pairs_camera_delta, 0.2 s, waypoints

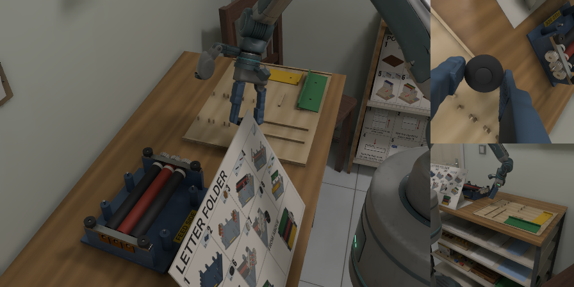R 55 -66 1160, -20 96 19, -93 -12 -35, 55. Base. Camera 816, -3 -76 -65

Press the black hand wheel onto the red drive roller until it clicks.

position x=-36 y=+13 z=-14 rotation rx=-11.5 ry=-21.8 rz=+4.0 grip=-12 | base forward=+0 left=+0 turn_left=+0.0
